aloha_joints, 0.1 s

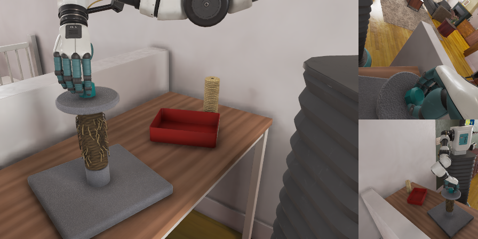R joints 63 13 41 45 -110 -93, 586 -257 301, 0 1 -100, -9 100 1, 30, tips 17 24 124, 21 70 126, 4 68 125, -12 63 122, -27 65 109. Torso joints 437. Base. Camera 455 420 536, -12 -89 -44, -99 12 1
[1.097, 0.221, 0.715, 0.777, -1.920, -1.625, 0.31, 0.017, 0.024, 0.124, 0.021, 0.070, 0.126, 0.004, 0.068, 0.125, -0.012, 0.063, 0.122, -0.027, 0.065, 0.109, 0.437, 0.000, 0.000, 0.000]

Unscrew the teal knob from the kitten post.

[1.108, 0.216, 0.694, 0.764, -1.917, -1.628, 0.16, 0.014, 0.036, 0.121, 0.021, 0.060, 0.124, 0.004, 0.064, 0.123, -0.012, 0.063, 0.122, -0.027, 0.065, 0.109, 0.437, 0.000, 0.000, 0.000]
